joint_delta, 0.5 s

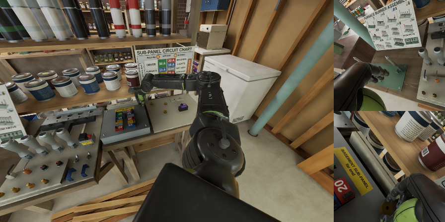R joints 101 79 -110 87 73 -49 35, 515 -527 907, 1 1 -100, 95 -31 0, 9, tips 13 30 125, 17 64 126, 7 44 72, -10 42 64, -21 40 57. L joints 101 30 -68 85 67 -96 49, 574 137 1146, 0 0 -100, -100 0 0, 96, tips 15 12 123, 21 -106 124, 4 -106 125, -13 -107 122, -28 -104 102. Torso joints 379. Base. Head -61 40. Camera 64 -77 1358, 37 -67 -64, -88 -48 0

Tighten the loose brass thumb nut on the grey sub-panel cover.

R500500500501500500501507t495496500i506505500m500500500r500500499l500500500 L500500500500500500500500 B500500500
